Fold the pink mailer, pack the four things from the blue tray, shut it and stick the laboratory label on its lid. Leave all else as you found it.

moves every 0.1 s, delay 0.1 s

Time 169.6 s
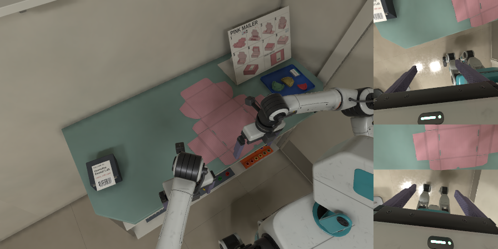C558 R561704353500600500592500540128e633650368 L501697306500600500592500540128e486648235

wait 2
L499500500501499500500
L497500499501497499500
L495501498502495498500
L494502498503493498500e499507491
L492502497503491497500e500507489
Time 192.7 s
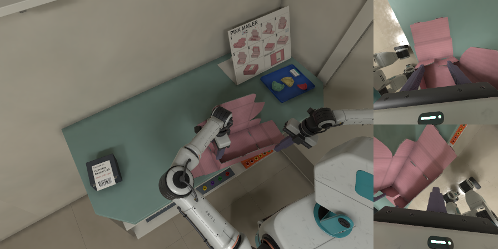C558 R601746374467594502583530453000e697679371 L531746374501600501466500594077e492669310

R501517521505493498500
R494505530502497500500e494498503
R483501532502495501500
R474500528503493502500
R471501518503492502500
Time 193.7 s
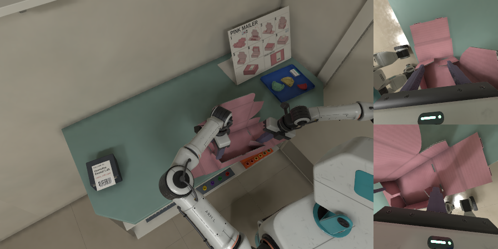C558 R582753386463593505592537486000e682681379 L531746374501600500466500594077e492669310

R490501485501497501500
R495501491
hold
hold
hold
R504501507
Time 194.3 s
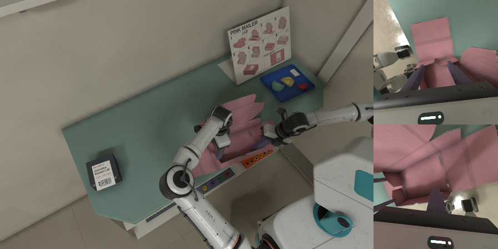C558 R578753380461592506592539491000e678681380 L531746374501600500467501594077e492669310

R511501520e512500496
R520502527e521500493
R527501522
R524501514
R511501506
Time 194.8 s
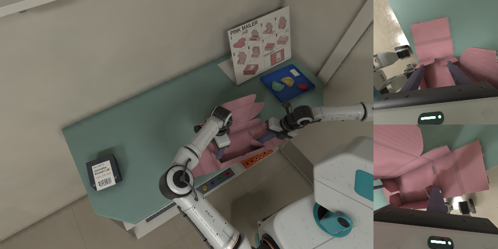C558 R586753388461592505592539491000e686681377 L531746374501600500467501594077e492669310

hold
hold
hold
hold
hold
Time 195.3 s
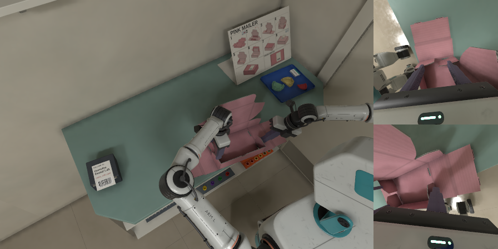C558 R589753390461592505592539491000e689682376 L531746374501600500467501594077e492669310

R499502502
hold
hold
hold
R512500520503494503500
R524499540507488507500
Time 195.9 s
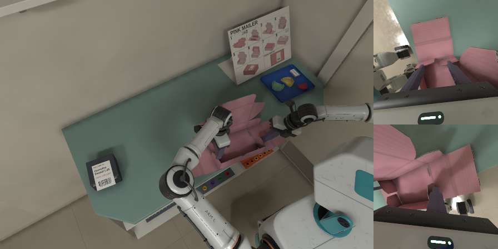C558 R589753390461592505592539491000e689682376 L531746374501600500467501594077e492669310

R527499547507487508500
R521499548507487508500
R506500550508486507500
R491501551508486507500
R479502546508486507500e474507516
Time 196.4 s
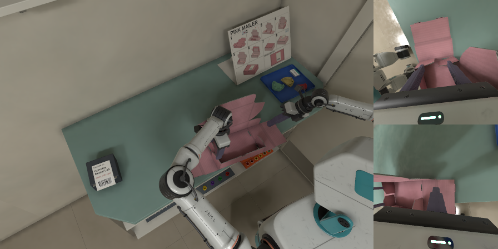C558 R600752414447585506584551519000e699689371 L531746374501600500466500594077e492669310

R471503536509487508500
R461504513509487508500
R459505490508487507500
R483503478505492504500
R512502474
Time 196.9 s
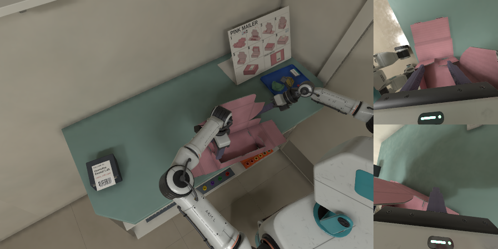C558 R583753426434575502567557547000e686695379 L531746374501600500466500594077e492669310

R518501468
R508501463
R493502463e511494494
R481502466e498493501
R475501476e489495507
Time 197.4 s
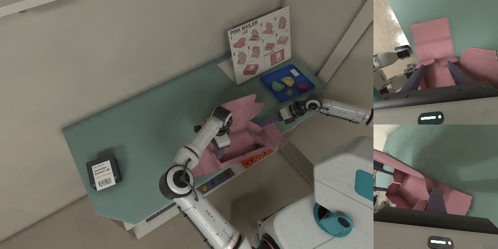C558 R586753408433574503566557549000e698694372 L531746374501600500466501594077e492669310

R472501488
R470502499
R470502506
R476501510
R485501511
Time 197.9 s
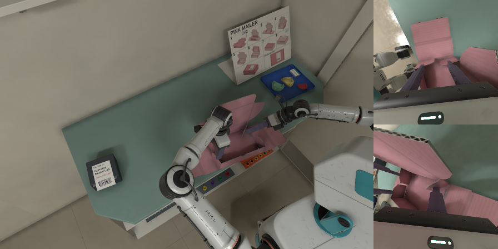C558 R571753402433575502566557549000e687692378 L531746374501600500466501594077e492669310

R493501508
hold
hold
R502501501
R515501494
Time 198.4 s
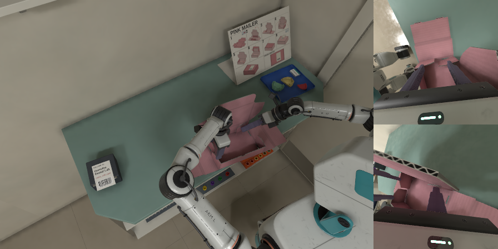C558 R568753404433575502566557549000e683693380 L531746374501600500466500594077e492669310

R529501488
R533501494
R529501503
R516502505
R504502503
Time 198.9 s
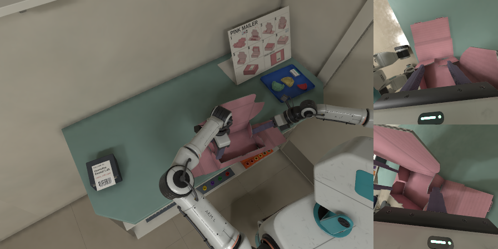C558 R581753402433574503566557549000e696693374 L531746374501600500466500594077e492669310

hold
hold
hold
R521498497497502498500e516495489 Le500505502
R543494494495503497500e530493478
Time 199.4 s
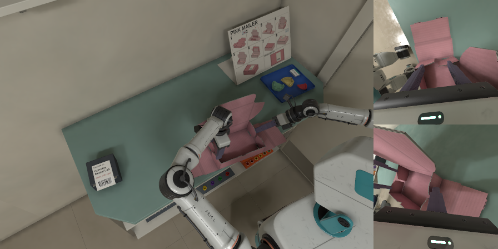C558 R584753402434575502566557548000e696694373 L531746374501600500466501594077e492669310

R551493495494503497500
R551497498494503496500
R550500501494503496500
R550502503493503496500
R551504504493503496500
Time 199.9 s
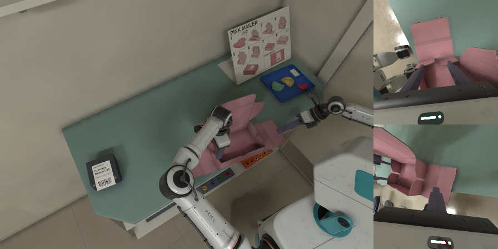C558 R612751400438579498573558538000e713692359 L531746374501600500466500594077e492669310

R547507504494503496500
R523519501
R498533498
R487540496
R486539495
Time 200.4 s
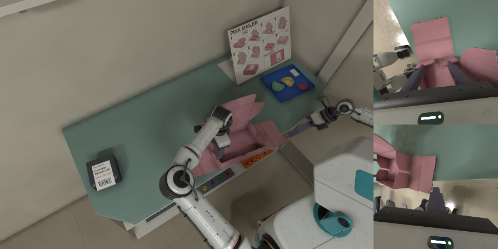C558 R625761400441581495576557531000e719694352 L531746374501600500466501594077e492669310

R483530495
R482517494e493500510
R487488496
R493460499
R493452499
